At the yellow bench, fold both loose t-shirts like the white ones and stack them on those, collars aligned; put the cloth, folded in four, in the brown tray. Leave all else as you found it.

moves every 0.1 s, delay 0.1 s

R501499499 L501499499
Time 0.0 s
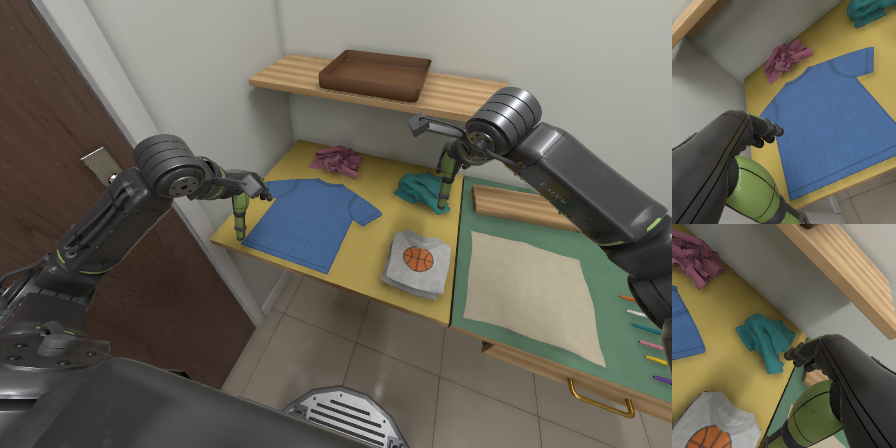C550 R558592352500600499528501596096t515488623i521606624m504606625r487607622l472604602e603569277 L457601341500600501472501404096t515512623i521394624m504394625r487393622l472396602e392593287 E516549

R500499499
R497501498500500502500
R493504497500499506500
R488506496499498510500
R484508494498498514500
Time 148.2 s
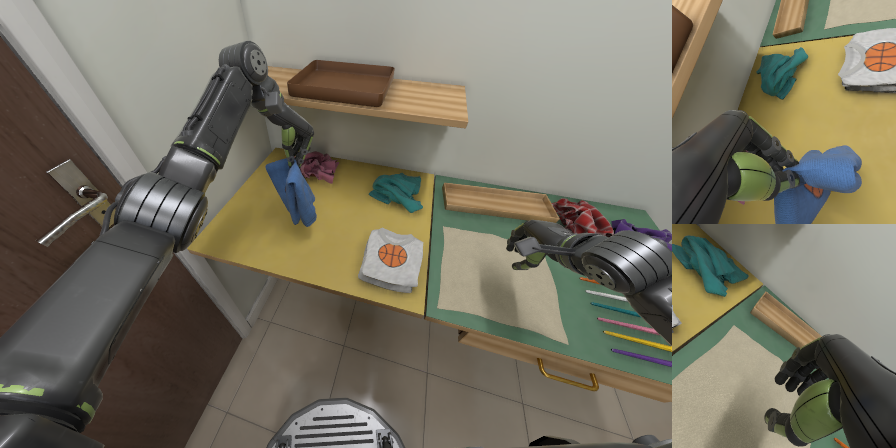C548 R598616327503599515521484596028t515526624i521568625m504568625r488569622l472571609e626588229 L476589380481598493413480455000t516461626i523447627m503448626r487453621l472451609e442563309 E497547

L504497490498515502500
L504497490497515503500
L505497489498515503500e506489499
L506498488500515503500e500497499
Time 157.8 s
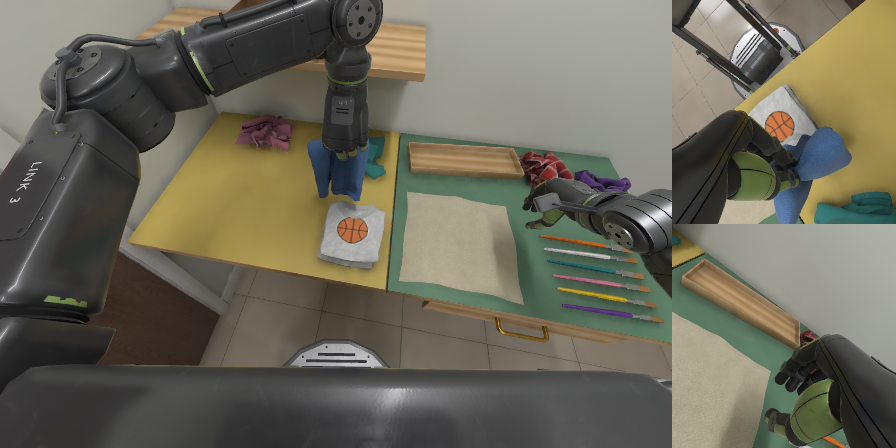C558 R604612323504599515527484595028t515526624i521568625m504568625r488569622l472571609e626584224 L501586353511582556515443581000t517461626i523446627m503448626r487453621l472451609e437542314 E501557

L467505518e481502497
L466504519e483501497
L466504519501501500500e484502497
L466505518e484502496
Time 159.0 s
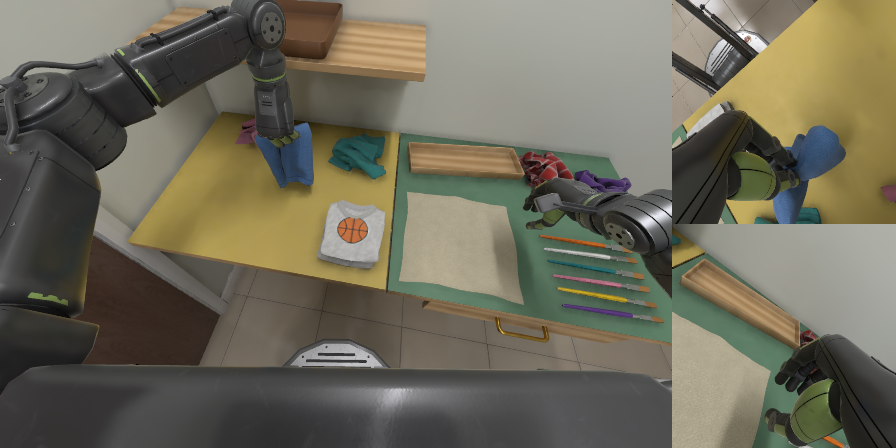C558 R604612323504599515527484595028t515526624i521568625m504568625r488569622l472571609e626584224 L469595372511582556516442580000t517460626i523446627m503448626r487453621l472451609e421548311 E501557

L494510502
L494509501
L495510497501500500500
L497510493502500500500
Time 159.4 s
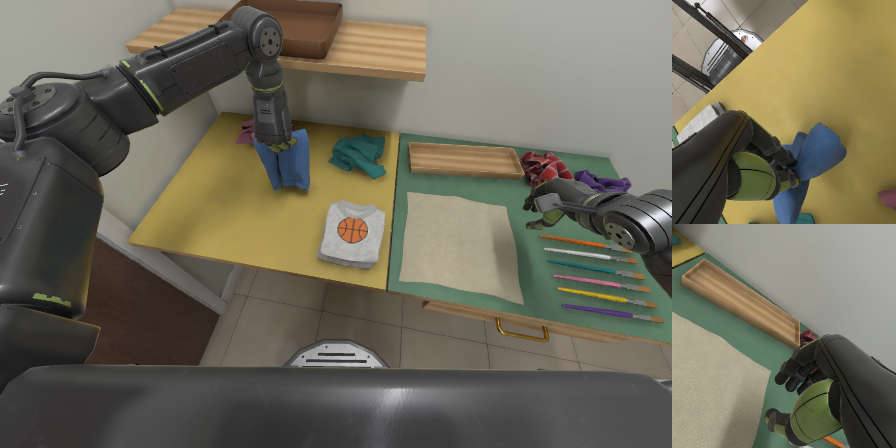C558 R604612323504599515527484595028t515526624i521568625m504568625r488569622l472571609e626584224 L467600374511582556516442580000t517460626i523446627m503448626r487453621l472451609e420550311 E501557

L498509492503500499500
L498509492503500499500
L497510491503500499500
L498510491503500499500e490502496
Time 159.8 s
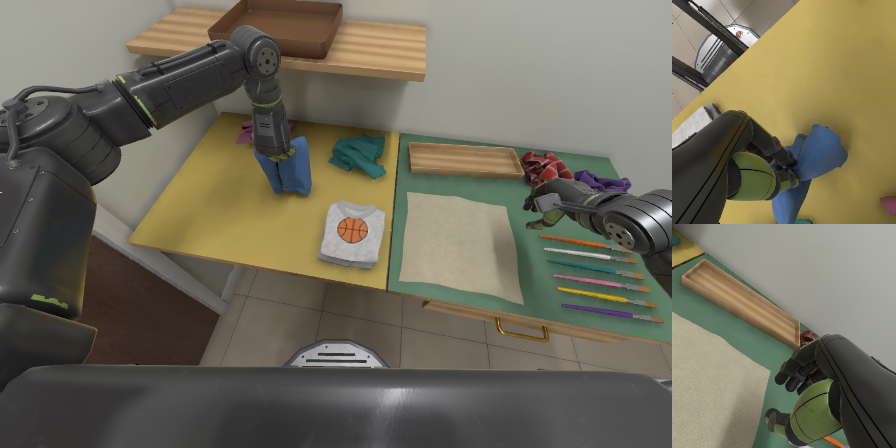C558 R604612323504599515527484595028t515526624i521568625m504568625r488569622l472571609e626585224 L466605371512580559515439578000t517460626i523446627m503448626r487453621l472451609e416553309 E501557

L498509491503500499500
L498509491503500499500
L497511488
L496512486502500500500
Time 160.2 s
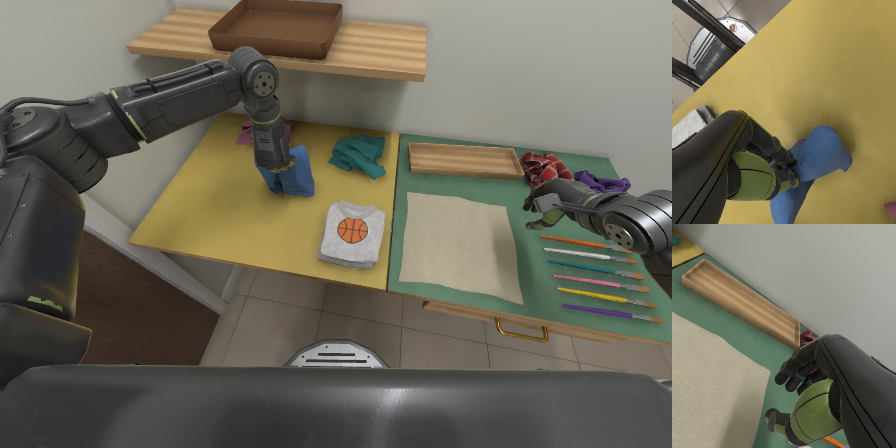C558 R604612323504599515527484595028t515526624i521568625m504568625r488569622l472571609e626585224 L465610368513577563515436575000t517460626i523446627m503448626r487453621l472451609e411555307 E501557

L496512486502500500500
L496513485502500499500
L497513485502500499500
L496512485503500500500
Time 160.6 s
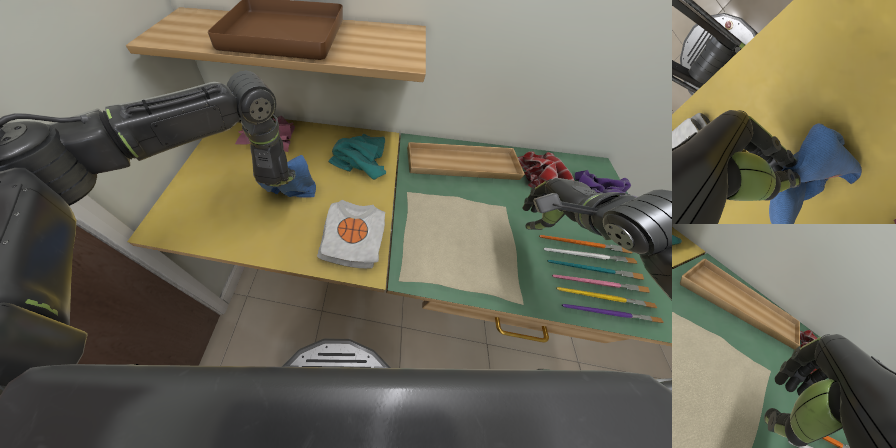C558 R604612323504599515527484595028t515526624i521568625m504568625r488569622l472571609e626585224 L464616362513575565514433573000t517460626i523446627m503448626r487453621l472451609e406558304 E501557

L497513485
L496513485502500499500
L497512485502501499500
L496513485502500499500
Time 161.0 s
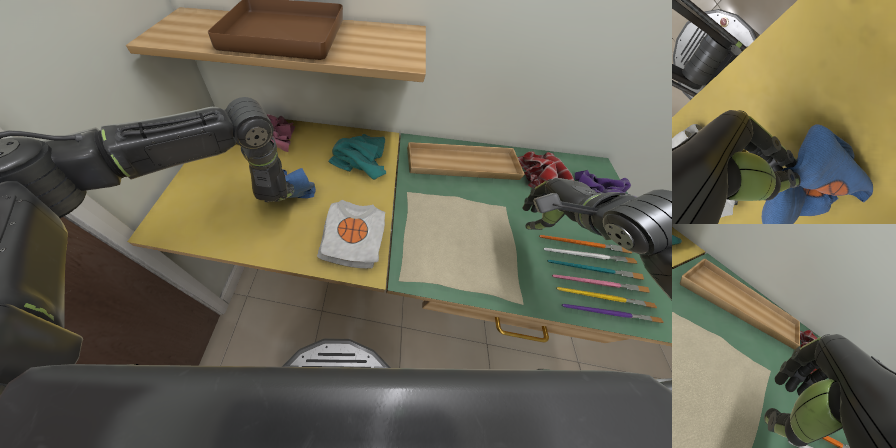C558 R604612323504599515527484595028t515526624i521568625m504568625r488569622l472571609e626585224 L463622356513572568514431571000t517461626i523446627m503448626r487453621l472451609e402561301 E501557

L496511484503500499500
L496510483503500500500
L496510482503500500500
L496510482503500499500
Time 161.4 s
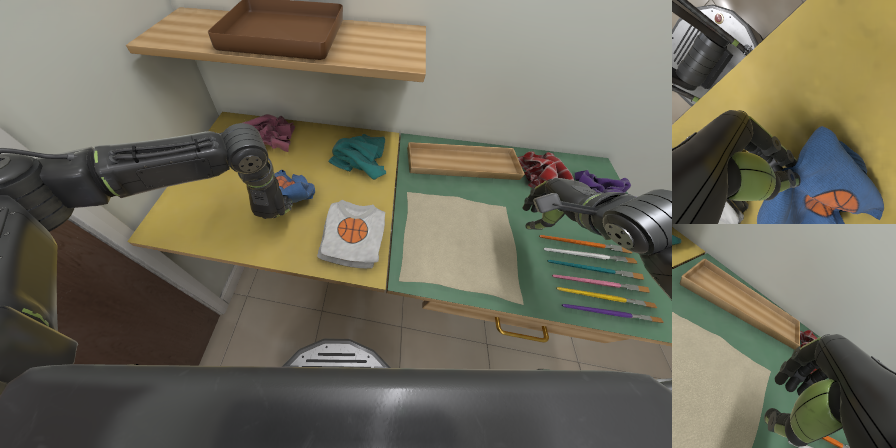C558 R604612323504599515527484595028t515526624i521568625m504568625r488569622l472571609e626585224 L462627349514569571514428568000t517461626i523446627m503448626r487453621l472451609e398564298 E501557

L496510482502500499500
L496510482502500499500
L496510482503500500500
L496509483503500500500
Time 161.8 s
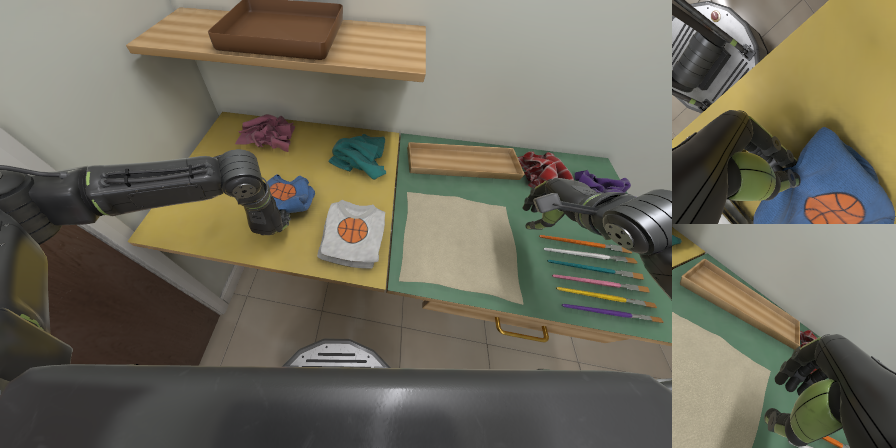C558 R604612323504599515527484595028t515526624i521568625m504568625r488569622l472571609e626585224 L460632342515566573513425565000t517461626i523446627m503448626r487453621l472451609e393567294 E501557

L497507486
L497505490
L498504492
L498503492
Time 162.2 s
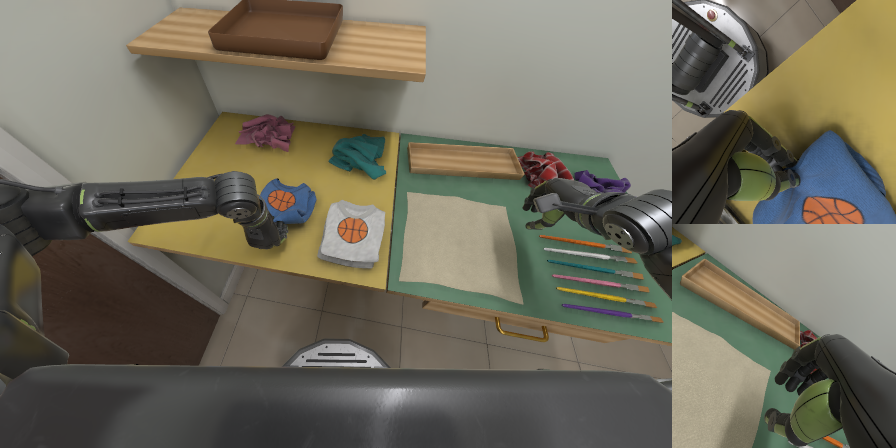C558 R604612323504599515527484595028t515526624i521568625m504568625r488569622l472571609e626585224 L459635336515564575513423563000t517461626i523446627m503448626r487453621l472451609e391569291 E501557

L498503491
L498503492
L498502495
hold
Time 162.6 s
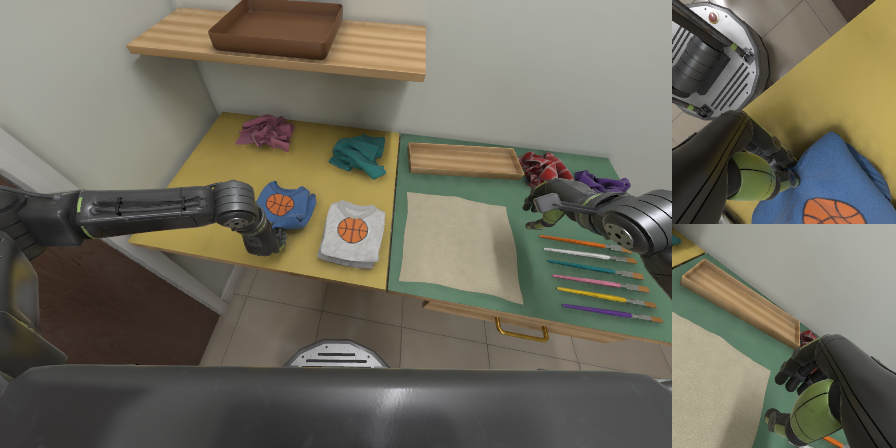C558 R604612323504599515527484595028t515526624i521568625m504568625r488569622l472571609e626585224 L458637333515564575513424563000t517461626i523446627m503448626r487453621l472451609e390570289 E501557

hold
L500499499
hold
Lt500481492i497512495m501504497r500498500l500499500
L499498501t499493496i498500499m501497499r500492501l498492501
L500497502t499507498i499491499m501489499r499485501l499484501
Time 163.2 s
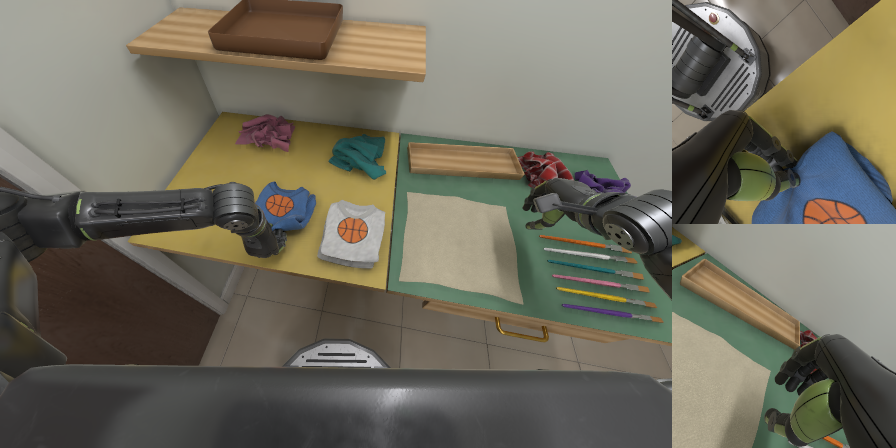C558 R604612323504599515527484595028t515526624i521568625m504568625r488569622l472571609e626585224 L458637332515565575513424563000t516460626i522446627m503448626r487453621l472451609e390570289 E501557

L500497502t499512499i500489500m500486500r500481501l500482500
L500497501t499514500i500486500m500487500r500487500l501489499
L499497501t500509500i500493499m500494500r501494499l501494499
L500497501t500503500i500498499m500499500
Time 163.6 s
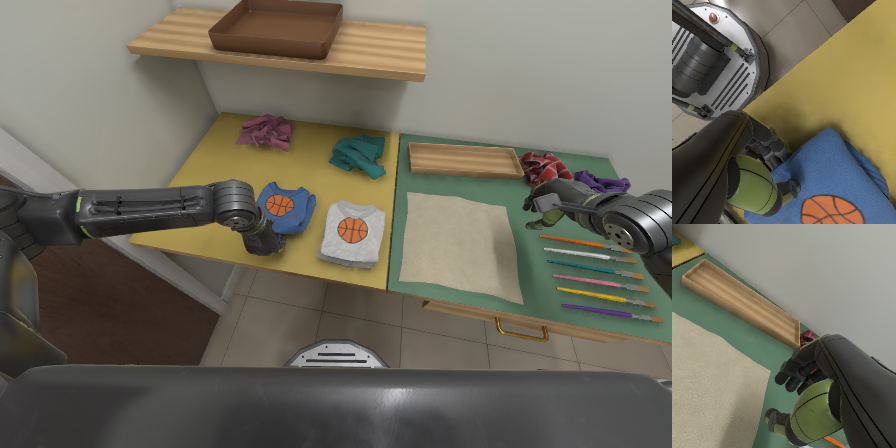C558 R604612323504599515527484595028t515526624i521568625m504568625r488569622l472571609e626585224 L458637333515565575513424563020t515470624i521435626m504435625r487434622l472433609e390569290 E501557

L500497502i500502499e501495503
L500497501
L499498500
hold
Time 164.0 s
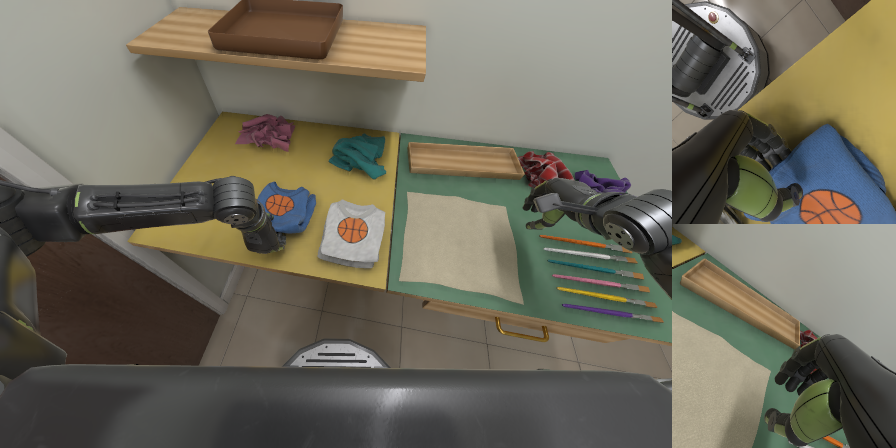C558 R604612323504599515527484595028t515526624i521568625m504568625r488569622l472571609e626584224 L458635334515564575513424563025t515473624i521434625m504433625r488433621l472431609e390568290 E501557

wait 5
L500500499
hold
hold
hold
B496500500
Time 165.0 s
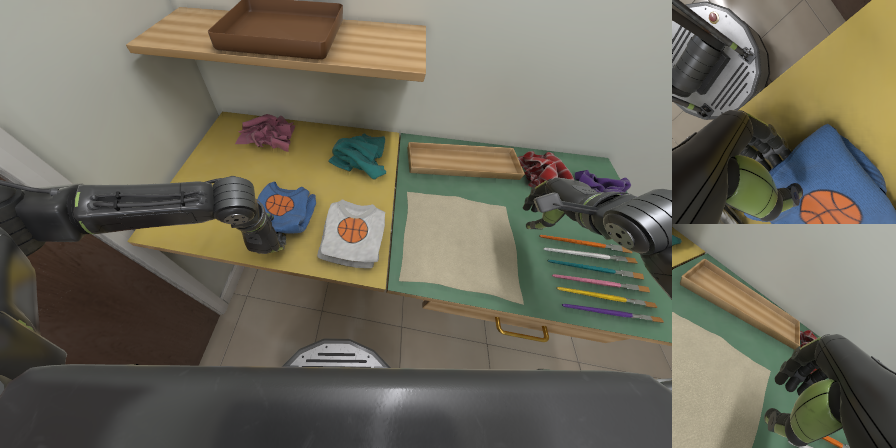C558 R604612323504599515527484595028t515526624i521568625m504568625r488569622l472571609e626584224 L459635334515565575513424563024t515473624i521434625m504433625r488433621l472431609e390568290 E501557

B484502500
B468504500
B457506500
B454506500
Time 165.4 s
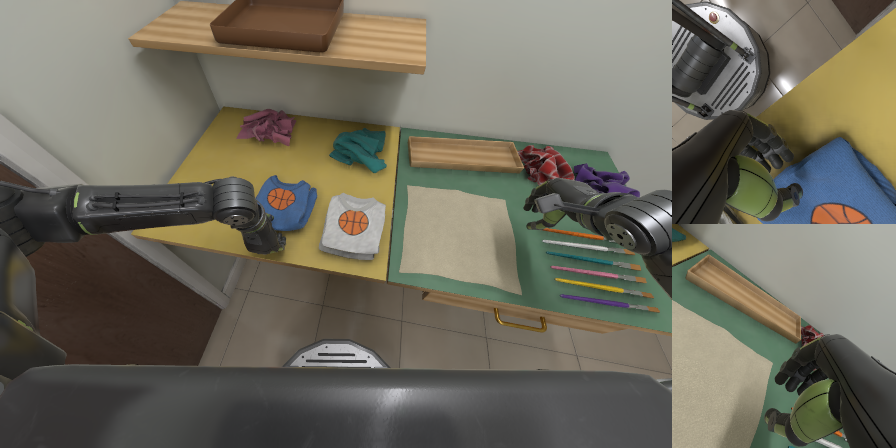C558 R604612322504599515527485595028t515526624i521568625m504568625r488569622l472571609e626584224 L458636332515565575513424564024t515473624i521434625m504433625r488433621l472431609e390568290 E501557

B460505500
B475504500
hold
hold
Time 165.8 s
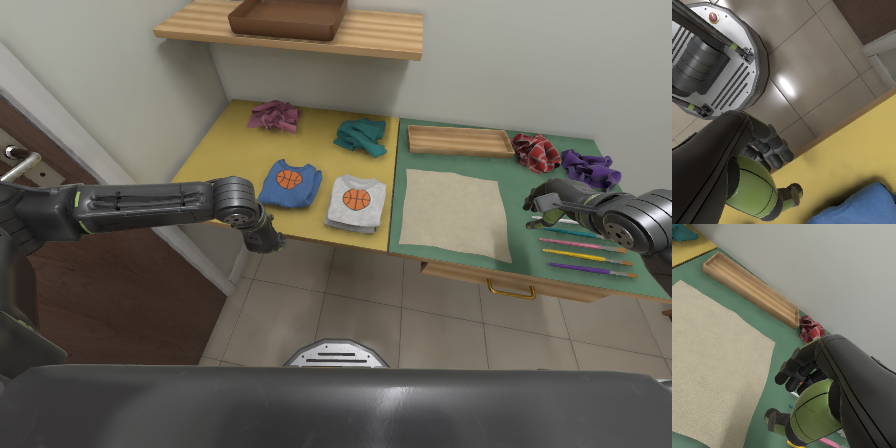C557 R604611325504599516527483595028t515526624i521568625m504568625r488569622l472571609e626585228 L459635335515564576513423563024t515473624i521434625m504433625r488433621l472431609e391568294 E501557

L500502505
hold
hold
hold
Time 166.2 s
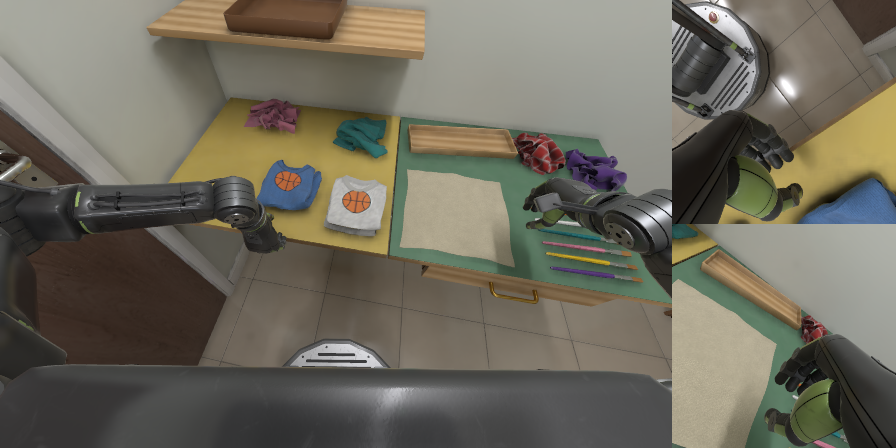C558 R604612323504599515527485595028t515526624i521568625m504568625r488569622l472571609e626584223 L458636334515565575513424563024t515473624i521434625m504433625r488433621l472431609e390568289 E501557

hold
hold
hold
hold
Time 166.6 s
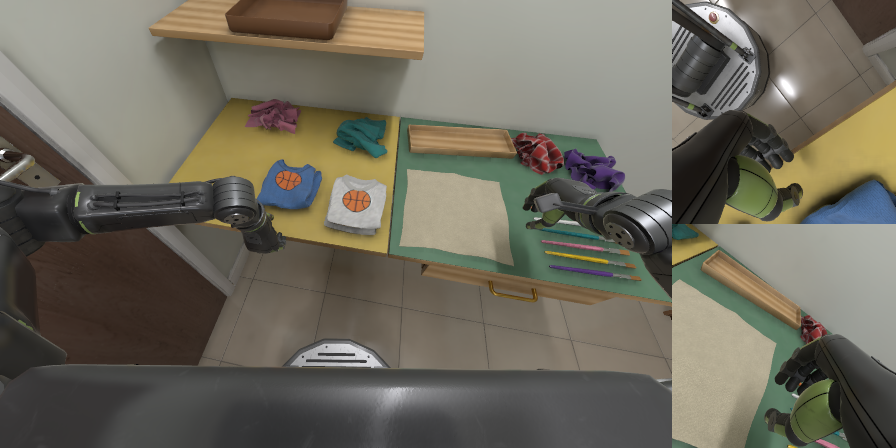C558 R604612323504599515527484595028t515526624i521568625m504568625r488569622l472571609e626585224 L458635334515565575513424563024t515473624i521434625m504433625r488433621l472431609e390568290 E501557

R486501502500498500500t500493500i500507500m500507500r500507500l500507500 L500494500497494500500t500509500i500491500m500491500r500491500l500491500
R472502504501496501500 L500490501494489500500
R467503505501496501500m500506500 L500489502493487499500
R467503506501496501500 L500489502493486499500
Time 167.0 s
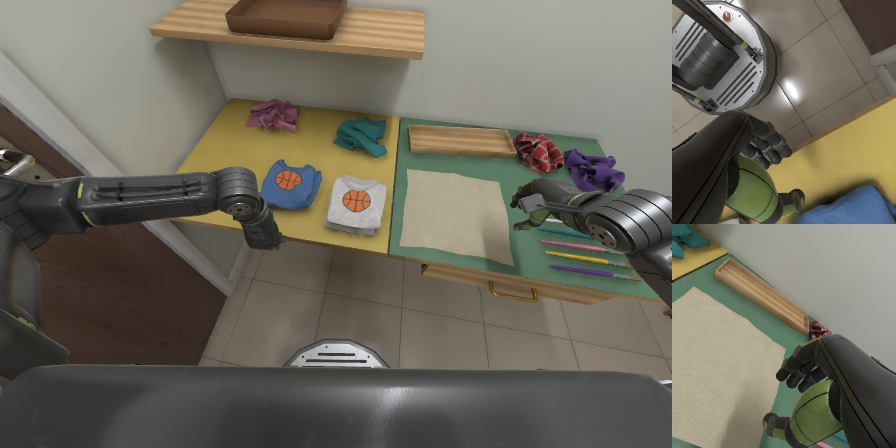C558 R597613325503599516524484596039t515520624i521574625m504574625r488575622l472577609e626584227 L458633334507569572505427569039t515480624i521426625m504426625r488426621l472423609e392567292 E501557

R468503506501496502500t500499500 L500489502494486500500
R468504505501496502500 L500489502494487500500
R467503504501495502500 L500489502493487499500
R467503505501495501500 L500489502493486499500
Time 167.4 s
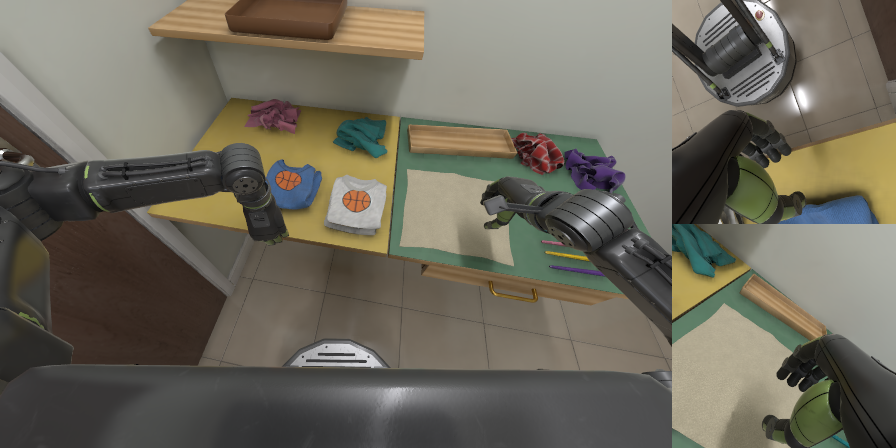C558 R582615328500599517518483597042t515519624i521575625m504575625r488576622l472578609e625588235 L458629335493576565490435575042t515482624i521425625m504425625r488424621l472422609e395566295 E501557

R468503505501496501500 L500488502494486500500
R468503505501496502500 L500489503494487499500
R470502504500496502500 L499493503494486497500
R473501504500497501500 L498497504495485496500
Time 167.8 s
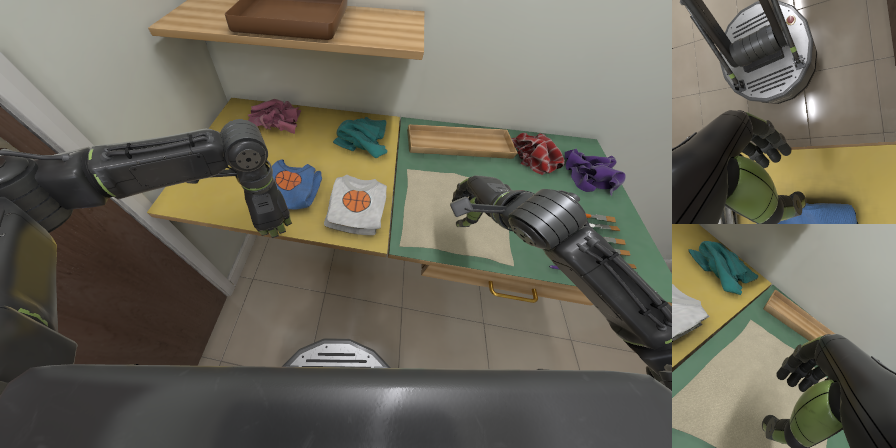C558 R568617330497598518512483598042t515518624i521575625m504575625r488576622l472578609e618597244 L458625336482582554472443577042t515482624i521425625m504425625r488424621l472422609e397564297 E501557

R474500504501497501500 L498498504496486496500
R474500504500497502500 L498498504496486495500
R475500504 L498498505496485495500
R475500504500498501500 L498498505496485495500
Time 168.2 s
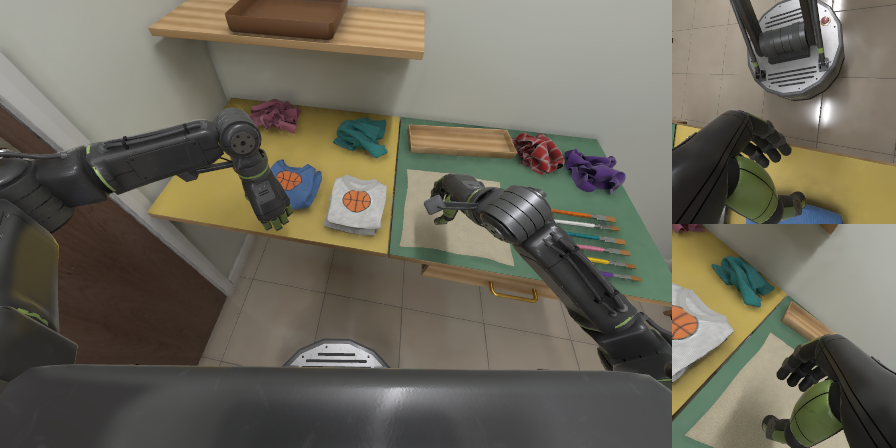C558 R557617332494598517508483598042t515518624i521575625m504575625r488576622l472578609e611604251 L457624338477587543452451573042t515482624i521425625m504425625r488424621l472422609e398565297 E501557

R475500504500497501500 L499498505496485495500
R474500504500497502500 L498498504496485495500
R474500504501498502500 L498498504496486495500
R475500504501498501500 L498498505496486496500e497498498
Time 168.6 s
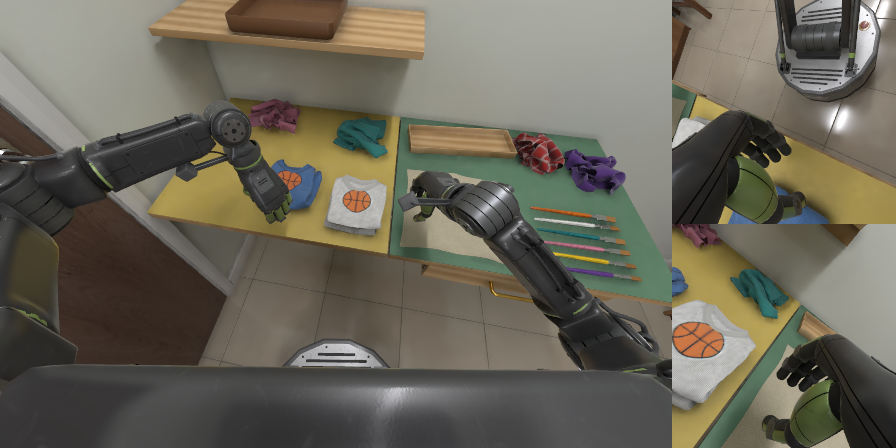C558 R545618335491598517505483598042t515518624i521575625m504575625r488576622l472578609e603609258 L456624340475592531432460562042t515482624i521425625m504425625r488424621l472422609e397566296 E501557

R475500504500497501500 L498498505496485495500
R475500504500497501500 L497498505496485495500
R475500504500497502500 L498499504496485495500
R474500504 L498498504496485495500
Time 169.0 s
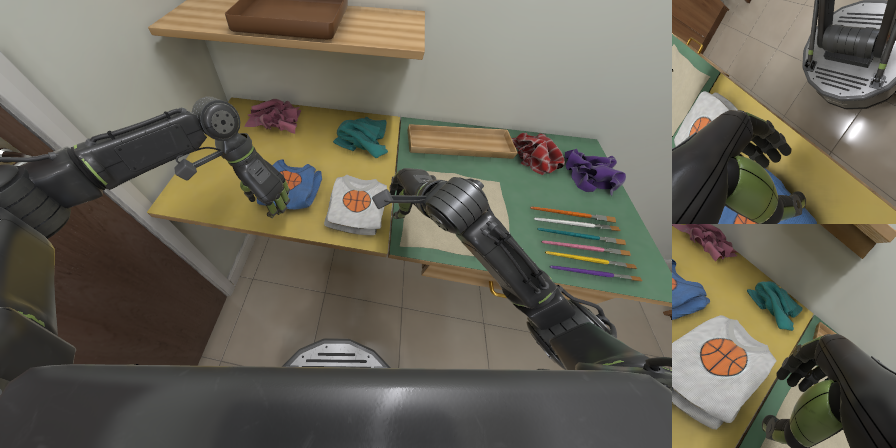C558 R534618337489598517501483599042t515518624i521575625m504575625r488576622l472578609e595612264 L456623342476595519417470547042t515482624i521425625m504425625r488424621l472422609e396566295 E501557

R475500504500498501500 L498498504496486496500
R475501504500497501500 L498498504496486496500
R475501504501497502500 L498498505496485495500
R475500504501498502500 L498498505497485495500
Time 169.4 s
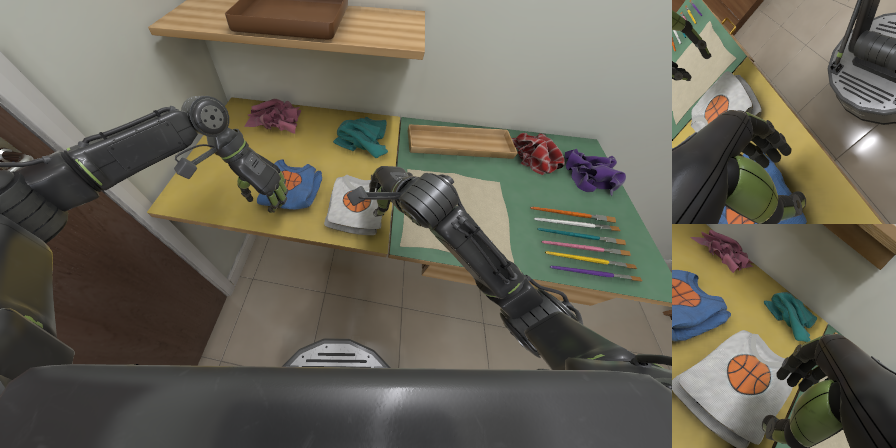C558 R523619339487598516498483599042t515518624i521575625m504575625r488576622l472578609e586614270 L455623343480598508407479529042t515482624i521425625m504425625r488424621l472422609e395567294 E501557

R478501505500498501500 L497499505498485495500
R481502505e487499509 L498501505499484495500
R482503505500499501500e488499508 L498501505500484495500
R482503505 L497501505500484495500
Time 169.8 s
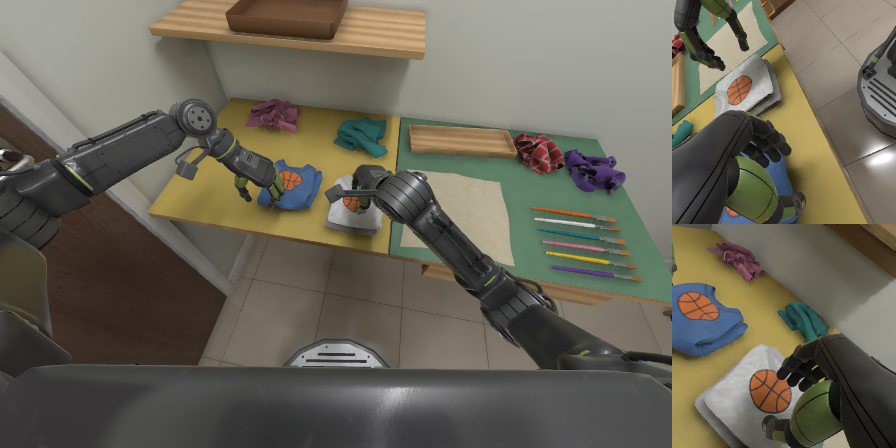C558 R513620342485598516495483598042t515518624i521575625m504575625r488576622l472578609e579615274 L454624346487599501401487506042t515482624i521425625m504425625r488424621l472422609e392569291 E501557

R482504505500499501500 L497501506500485495500
R482503505 L497501506500484495500
R483503505500499500500 L498501505500484494500e492500491
R483503506501498501500 L498501505501484494500
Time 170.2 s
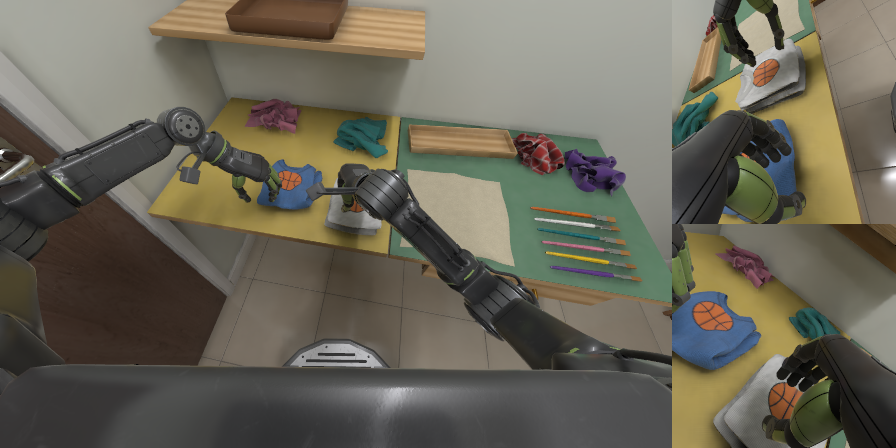C558 R505622344484597516494483598042t515518624i521575625m504575625r488576622l472578609e573615276 L453625349495600498402495482042t515482624i521425625m504425625r488424621l472422609e389570287 E501557

R482503506 L498501505500484495500
R483504505500499500500 L498501505500484495500
R483503505500499500500 L498501506500485495500
R482503505500499501500 L497501506500484495500
